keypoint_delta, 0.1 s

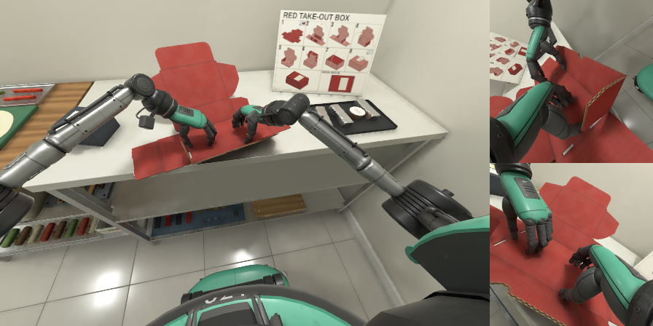R -3 398 435, -31 95 5, -50 -21 84, 58, tips 15 11 125, 21 84 125, 4 85 125, -12 85 122, -27 84 111. L -140 410 393, 1 100 0, -98 1 -21, 46, tips 16 -17 124, 21 -77 125, 4 -78 125, -12 -78 122, -28 -80 109. Base. Head -11 46. Camera 428, 2 80 61, 100 -2 0

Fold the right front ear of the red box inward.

R501501483498502500507500515t500498500m500500500r500500500l499504499 L498502499497501506508500495t500501499m500500500r500499500l500500500 B500500500 E499500
